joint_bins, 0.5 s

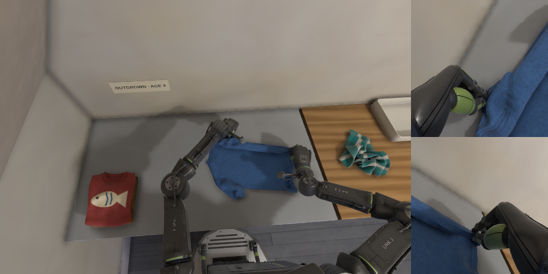R joints 101 63 -123 124 4 -68 107, 540 -298 40, 54 -12 -84, 82 -18 55, 0, tips 15 41 125, 22 53 126, 2 49 125, -12 47 122, -27 49 109. L joints 84 8 -82 50 78 -54 6, 661 -18 16, 0 -1 -100, -79 61 -1, 0, tips 13 -39 124, 22 -48 125, 3 -48 125, -13 -47 122, -28 -49 109. Torso joints 263. Base. Camera 181 147 920, 46 -3 -89, -6 -100 0

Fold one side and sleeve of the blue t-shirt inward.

129 128 129 128 129 129 127 0 128 128 128 128 128 128 128 128 128 128 128 128 128 128 128 137 120 133 114 130 118 128 1 128 128 128 128 128 128 128 128 128 128 128 128 128 128 128 128 128 128 128
